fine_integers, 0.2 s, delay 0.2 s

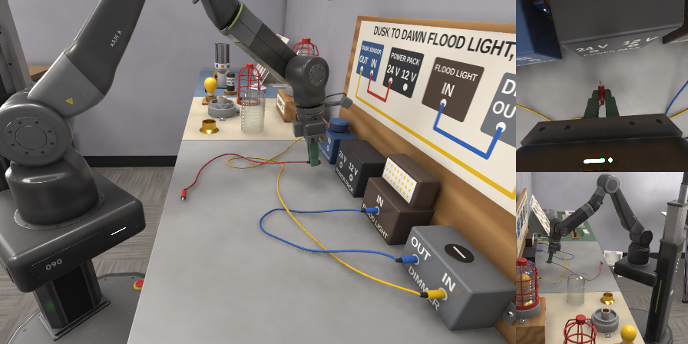R 400 492 838, 15 13 -98, 67 -74 1, 10. Base. Camera 705 -166 1178, -52 71 -48, 79 62 5
40049,49194,83791,-28603,-10954,-2902,1045,0,0,0

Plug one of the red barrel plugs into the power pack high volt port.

42846,52277,82765,-28273,-11686,-2852,45,-7,-7,1
